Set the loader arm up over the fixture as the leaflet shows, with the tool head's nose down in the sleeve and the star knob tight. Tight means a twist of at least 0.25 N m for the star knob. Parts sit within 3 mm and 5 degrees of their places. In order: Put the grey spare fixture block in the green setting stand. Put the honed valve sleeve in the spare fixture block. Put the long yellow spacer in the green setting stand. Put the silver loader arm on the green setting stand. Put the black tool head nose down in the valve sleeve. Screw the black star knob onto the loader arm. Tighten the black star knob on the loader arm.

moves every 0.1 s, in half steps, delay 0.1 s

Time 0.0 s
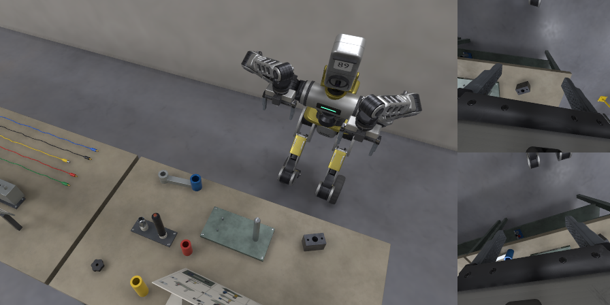C552 R543758508500600500588500453110e518736567 L609750454500600500588500453110e662729489

hold
R500496500 L500496500
R500486500e500486500 L500486500e500486500
R500474500e499472502 L500474500e503472499
R500462500e500462500 L500462500e500462500
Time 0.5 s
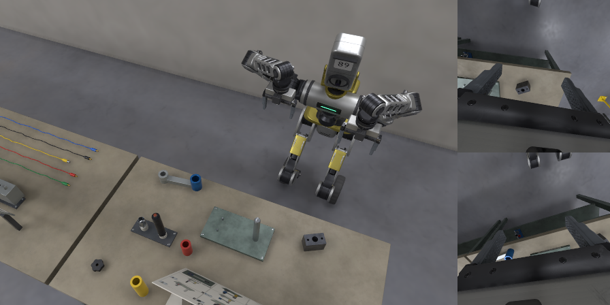C552 R543754508500600500588500453110e518733567 L609746454500600500588500453110e662726489

R500452500e503458499 L500452500e495460502
R500450500e504456497 L500450500e493456505
R500456500e501458498 L500456500e496458503
R500460500e500460500 L500460500e500460500
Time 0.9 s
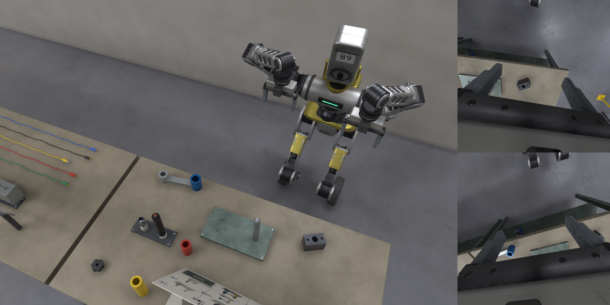C552 R543743508500600500588500453110e519724567 L609735454500600500588500453110e661717490

R500460500e500460500 L500460500e500460500
R500460500e500460500 L500460500e500458500
R500460500e500460500 L500460500e500460500
R500462500e500460500 L500460500e500460500
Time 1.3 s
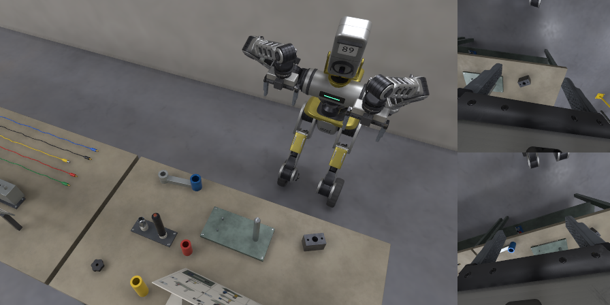C552 R543735508500600500588500453110e519715567 L609727454500600500588500453110e661708490

R500460500e500460500 L500460500e499458502
R500458500e500460500 L500460500e499458502
R500460500e500460500 L500462500e502462496
R500464500e499460502 L500462500e502462496
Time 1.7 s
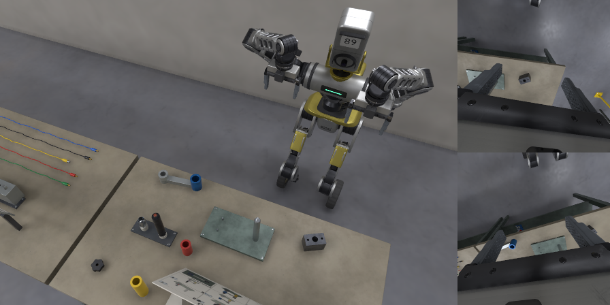C552 R543726508500600500588500453110e519706567 L609718454500600500588500453110e661699490

R500466500e497462501 L500464500e504462496
R500472500e495464502 L500472500e509462496
R500486500e495478502 L500486500e508476497
hold
